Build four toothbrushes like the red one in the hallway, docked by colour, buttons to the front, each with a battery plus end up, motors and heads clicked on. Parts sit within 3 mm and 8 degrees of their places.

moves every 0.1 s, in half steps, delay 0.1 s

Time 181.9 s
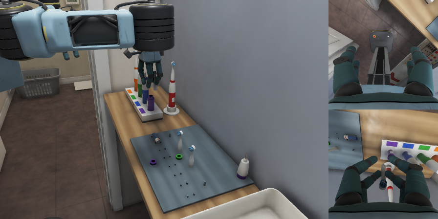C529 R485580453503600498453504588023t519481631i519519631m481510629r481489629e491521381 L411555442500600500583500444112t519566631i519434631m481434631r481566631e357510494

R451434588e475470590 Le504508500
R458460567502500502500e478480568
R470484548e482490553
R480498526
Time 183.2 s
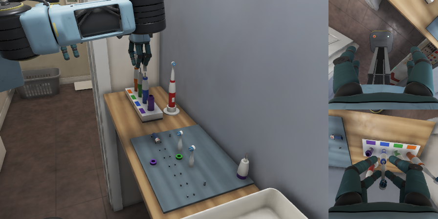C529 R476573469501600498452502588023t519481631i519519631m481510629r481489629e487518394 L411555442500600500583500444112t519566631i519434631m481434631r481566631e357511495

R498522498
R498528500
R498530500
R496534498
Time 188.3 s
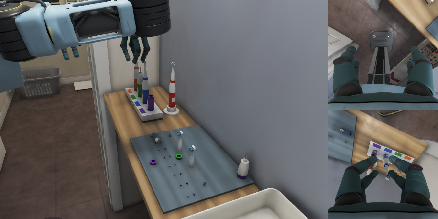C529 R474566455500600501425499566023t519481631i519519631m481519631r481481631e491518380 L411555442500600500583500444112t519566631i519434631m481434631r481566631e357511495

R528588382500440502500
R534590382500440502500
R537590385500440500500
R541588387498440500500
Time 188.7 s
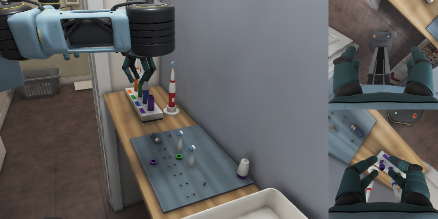C529 R479581436498600501407498537023t519481631i519519631m481519631r481481631e491523360 L411555442500600500583500444112t519566631i519434631m481434631r481566631e357511495

R545588387498438498500
R549588392498434498500
R553588394498432498500
R554588400496428498500
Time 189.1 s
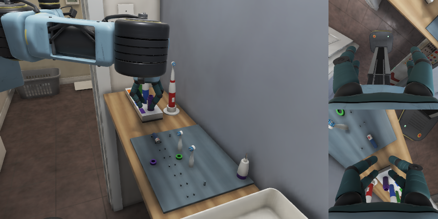C529 R488595419499600500400499503023t519481631i519519631m481519631r481481631e487527344 L411555442500600500583500444112t519566631i519434631m481434631r481566631e357511495

R551588410496428498500
R540582433498438496500
R526572456498452498500
R512548475498470498500
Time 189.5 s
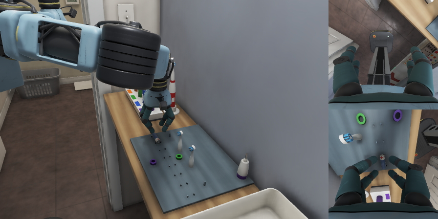C529 R495609408500600499405499469023t519481631i519519631m481519631r481481631e484528337 L411555442500600500583500444112t519566631i519434631m481434631r481566631e357511495

hold
R498508496500494498500
hold
hold
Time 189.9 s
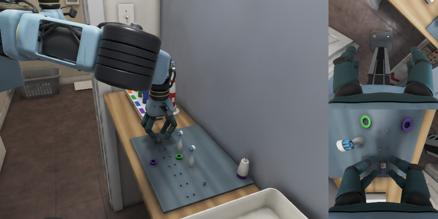C529 R496612406501600498407500463023t519481631i519519631m481519631r481481631e484528337 L411555442500600500583500444112t519566631i519434631m481434631r481566631e357511495

hold
R498514500
R498528498
R498536498
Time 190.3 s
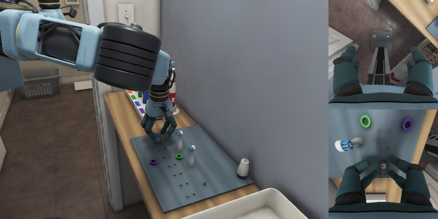C529 R496614406501600498407500463023t519481631i519519631m481519631r481481631e484529337 L411555442500600500583500444112t519566631i519434631m481434631r481566631e357511495

R498532498
R498522498
hold
R496504500
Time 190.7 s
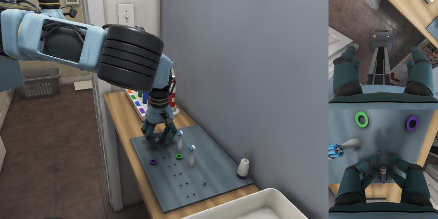C529 R496618406501600498407500463023t519481631i519519631m481519631r481481631e485529339 L411555442500600500583500444112t519566631i519434631m481434631r481566631e357511495

R496500500
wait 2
R498500500t500505500i500495500m500495500r500505500
hold
Rt500505500i500495500m500495500r500506500
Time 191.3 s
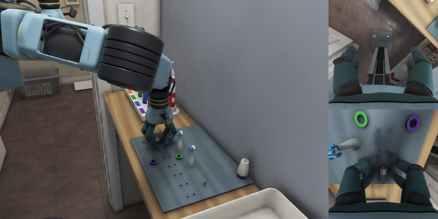C529 R496618406501600499407500463018t519483631i519517631m481517631r481482631e485529339 L411555442500600500583500444112t519566631i519434631m481434631r481566631e357511495

Rt500505500i500495500m500495500r500506500
Rt500505500i500495500m500495500r500506500
Rt500505500i500495500m500495500r500506500
Rt500505500i500495500m500500499r500501500
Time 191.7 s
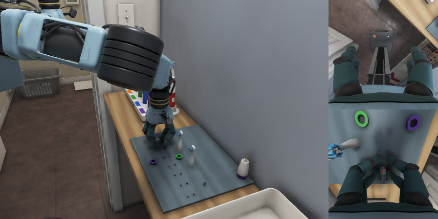C529 R496618406501600499407500463006t519489631i519512631m481513632r481486632e485529339 L411555442500600500583500444112t519566631i519434631m481434631r481566631e357511495

Rt500505500i500495500m500500499r500501499
Rt500505500i500495500
Rt500502499i500497499m500494499r500507498
Rt500503498i500495497m500491497r500510497
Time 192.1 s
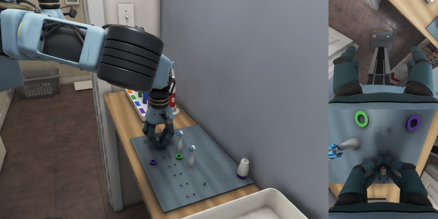C529 R496618406501600499407500463000t519494632i519508632m481514631r481486631e485529339 L411555442500600500583500444112t519566631i519434631m481434631r481566631e357511495

Rt500501498i500496497m500493498r500508498
hold
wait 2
R496498500
R496494500
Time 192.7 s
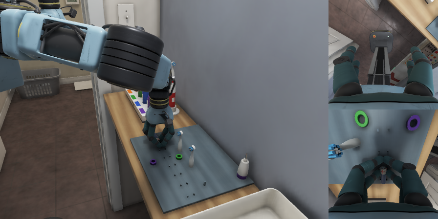C529 R496618406501600499407500463000t519493630i519507630m481513631r481487632e485529339 L411555442500600500583500444112t519566631i519434631m481434631r481566631e357511495

R496488500
R498480500500498500500
R500470504502484498500
R501460510502466496500
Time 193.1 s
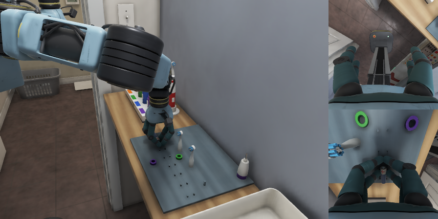C529 R496617406501600499407500462000t519493630i519507630m481513631r481487632e484529338 L411555442500600500583500444112t519566631i519434631m481434631r481566631e357511495

R504454522501446486500
R507452533496432476500
R509454543495426465500
R508456547495424457500
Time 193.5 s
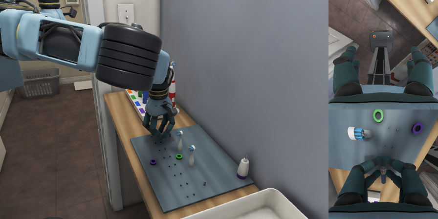C529 R497610410509600500422507437000t519493630i519507630m481513631r481487632e485529339 L411555442500600500583500444112t519566631i519434631m481434631r481566631e357511495

R506458551496426452500
R504460550496430446500
R502460552499434440500
R498462554501438436500e512504525
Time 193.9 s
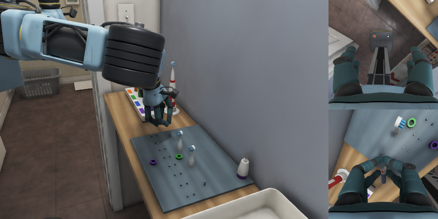C529 R499603418534594506457521412000t519493630i519507630m481513631r481487632e486529342 L411555442500600500583500444112t519566631i519434631m481434631r481566631e357511495

R495460558502442432500e514504531
R493460560502444428500
R489458561502448426500
R485456565502450424500
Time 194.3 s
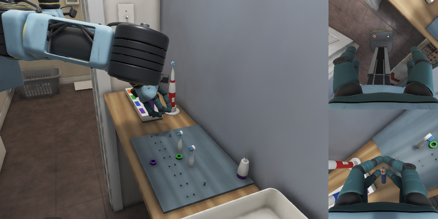C529 R500597427561576522497530405000t519493630i519507630m481513631r481487632e488530347 L411555442500600500583500444112t519566631i519434631m481434631r481566631e357511495

R478454568502452424500
R472454572500454422500
R462452577500454422500
R451454580500454422500e511526585
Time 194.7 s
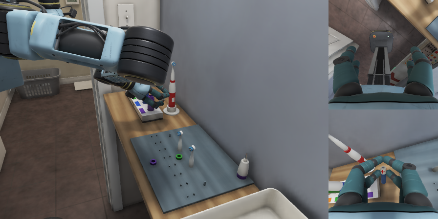C529 R497590438579546541533524409000t519493630i519507630m481513631r481487632e490534357 L411555442500600500583500444112t519566631i519434631m481434631r481566631e357511495

R441458582502452424500e507522585
R436468577504452430500
R445490560507464444500
R459510539509478461500
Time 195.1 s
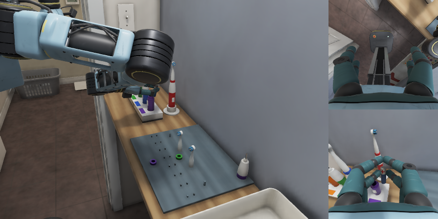C529 R489583451578513561561506421000t519493630i519507630m481513631r481487632e491538370 L411555442500600500583500444112t519566631i519434631m481434631r481566631e357511495

R474516520508490477500
Re495522518
hold
R496500500
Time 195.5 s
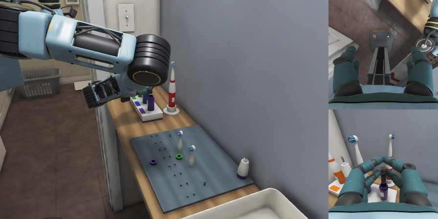C529 R485585455575500567567500425000t519493630i519507630m481513631r481487632e490542375 L411555442500600500583500444112t519566631i519434631m481434631r481566631e357511495

hold
hold
R498504498502500498500
R498510498504500498500e496514498
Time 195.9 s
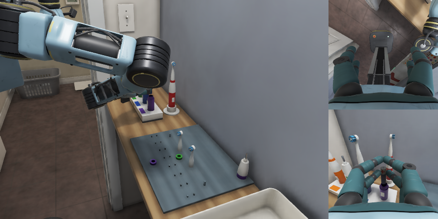C529 R485585455574500567567500426000t519493630i519507630m481513631r481487632e490542375 L411555442500600500583500444112t519566631i519434631m481434631r481566631e357511495

R498514498e494520496
R498514498504500498500e495520494
R498514498
R498512498
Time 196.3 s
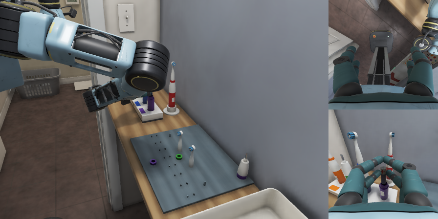C529 R485587455575498567567502425000t519493630i519507630m481513631r481487632e489545374 L411555442500600500583500444112t519566631i519434631m481434631r481566631e357511495

hold
hold
hold
R496498500
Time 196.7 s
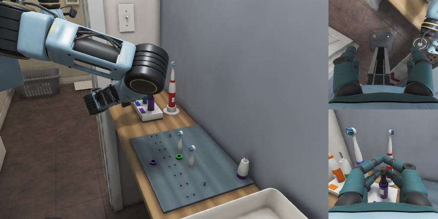C529 R485589454575498567567502426000t519493630i519507630m481513631r481487632e489546374 L411555442500600500583500444112t519566631i519434631m481434631r481566631e357511495

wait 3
R498510500
R498520500
R498528500
R496526498
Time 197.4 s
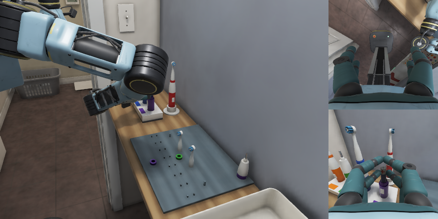C529 R485591455575498567567502426000t519493630i519507630m481513631r481487632e488547375 L411555442500600500583500444112t519566631i519434631m481434631r481566631e357511495

R496518498
hold
hold
hold
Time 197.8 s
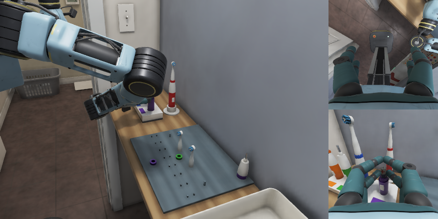C529 R485593454575498567567502426000t519493630i519507630m481513631r481487632e488549376 L411555442500600500583500444112t519566631i519434631m481434631r481566631e357511495

hold
Rm500501500r500499500
hold
Rm500501500r500499500
Rm500501500r500499500
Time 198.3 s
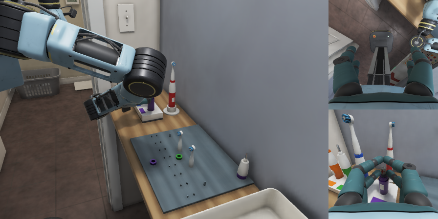C529 R485594454575498567567502426000t519493630i519507630m481515632r481486632e488549376 L411555442500600500583500444112t519566631i519434631m481434631r481566631e357511495

Rm500501500r500499500
Rm500501500
Rm500501500r500499500
Rm500501500r500499500
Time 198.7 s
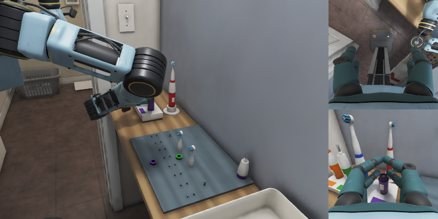C529 R485594454575498567567502426000t519493630i519507630m481516632r481485632e488549376 L411555442500600500583500444112t519566631i519434631m481434631r481566631e357511495

Rm500501500r500499500
Rm500501500r500499500
Rm500501500r500499500
Rm500501500r500499500
Rm500501500r500499500
Rm500501500r500499500
R498496500t500490501i500510501m500499499r500500499
R502484496494498505500t500481501i500519501m500508499r500491499
R509470489489500513500
R523468470486516525500
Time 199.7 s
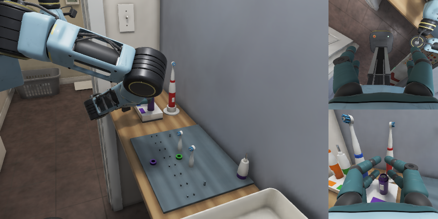C529 R485593454574500567567501426021t519481631i519517631m481520631r481480631e489546373 L411555442500600500583500444112t519566631i519434631m481434631r481566631e357511495

R534476451487536535500
R544486433491554541500
R548494424494566544500
R549496418498570546500
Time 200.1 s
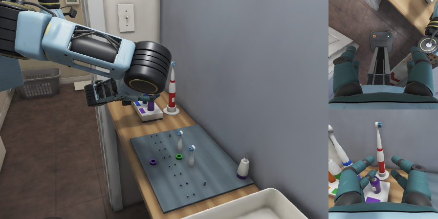C529 R492590446584519552551507414035t519474631i519525631m481525631r481475631e490543367 L411555442500600500583500444112t519566631i519434631m481434631r481566631e357511495

R549498412502572548500
R547496410508570551500
R547496410514570551500
R545496409518568552500
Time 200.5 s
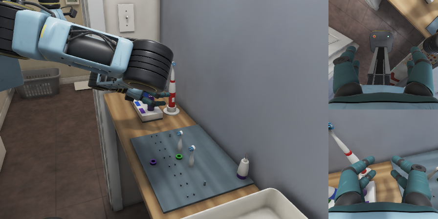C529 R500590432589542519513517402035t519474631i519525631m481525631r481474631e490539361 L411555442500600500583500444112t519566631i519434631m481434631r481566631e357511495

R545496411520568552500
R545496413522568550500
R545494415524568550500
R545494415526568548500
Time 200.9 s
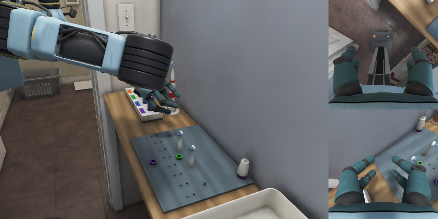C529 R508591418575565494471525407035t519474631i519526631m481525631r481474631e489533350 L411555442500600500583500444112t519566631i519434631m481434631r481566631e357511495

R545494417528566548500
R545494419530568545500
R545494421533568543500
R544494423533570539500
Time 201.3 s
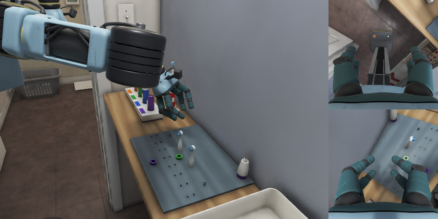C529 R515591405551584482434525429035t519474631i519526631m481525631r481474631e485528339 L411555442500600500583500444112t519566631i519434631m481434631r481566631e357511495

R546494425533570537500
R546494427533572533500
R546494429534574531500
R546494433532576527500e482494472
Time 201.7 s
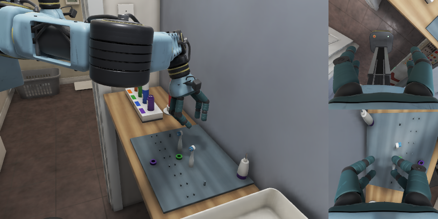C529 R523590393525595483408518464035t519474631i519526631m481525631r481474631e480524331 L411555442500600500583500444112t519566631i519434631m481434631r481566631e357511495

R547496436530576523500e484498475
R547496438531578517500e488502481
R547496440529578512500
R547498444527580508500
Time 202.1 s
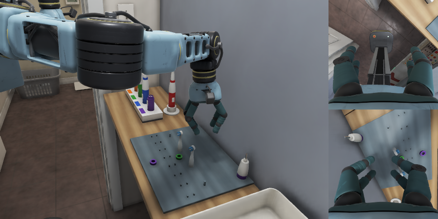C529 R530590383507600494401507507035t519474631i519526631m481525631r481474631e478524328 L411555442500600500583500444112t519566631i519434631m481434631r481566631e357511495

R546498448524582506500
R548500454522584502500
R548502458518584497500
R547504462515584493500
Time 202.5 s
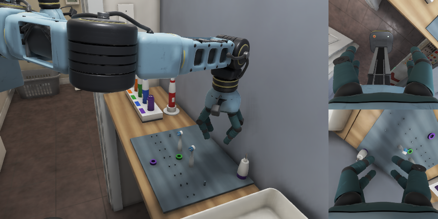C529 R538590376503600505414500551035t519474631i519526631m481525631r481474631e476524326 L411555442500600500583500444112t519566631i519434631m481434631r481566631e357511495

R547506466513584489500
R544508473509584487500
R542514479505580484500
R533524487501564488500
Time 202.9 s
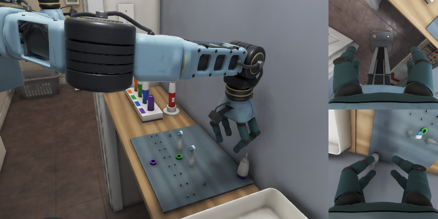C529 R546592371511599509445499584035t519474631i519526631m481525631r481474631e476523326 L411555442500600500583500444112t519566631i519434631m481434631r481566631e357511495

R525532492500544494500
R512526497
hold
R498504500500504498500
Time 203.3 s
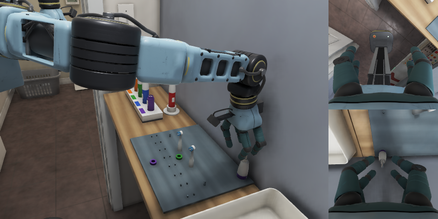C529 R551596370516599506467500594035t519474631i519526631m481525631r481474631e478524328 L412555442500600500583500444112t519566631i519434631m481434631r481566631e357511495

hold
hold
hold
R498516498
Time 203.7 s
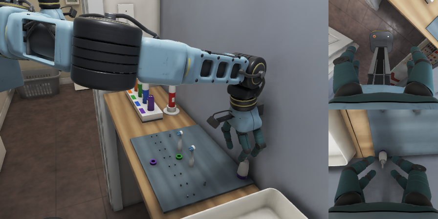C529 R551597370517598506468500595035t519474631i519526631m481525631r481474631e478524328 L411555442500600500583500444112t519566631i519434631m481434631r481566631e357511495

R498536498
R498556498498500500500
R498562498
R498558498
